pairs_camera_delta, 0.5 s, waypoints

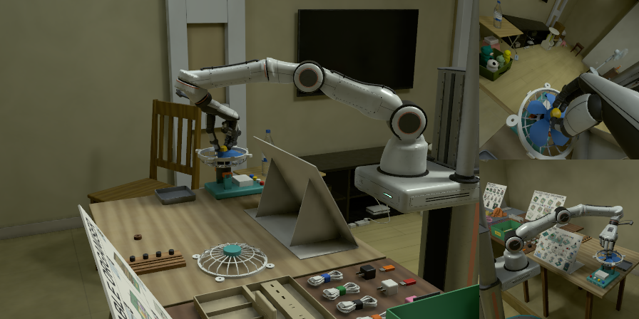R -65 -54 1907, 5 96 29, 84 -19 51, 23, tips 22 45 176, 33 89 177, 9 89 178, -14 61 79, -31 59 72. Base. Camera 631, -1 -97 -26

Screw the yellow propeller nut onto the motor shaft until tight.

position x=+0 y=-1 z=+0 grip=+9 thumb thumb_x=+0 thumb_y=-6 thumb_z=+0 index index_x=+0 index_y=+6 index_z=+0 middle middle_x=+0 middle_y=+6 middle_z=+0 ring ring_x=+0 ring_y=+0 ring_z=+1 little little_x=+1 little_y=-1 little_z=+1 | base forward=+0 left=+0 turn_left=+0.0
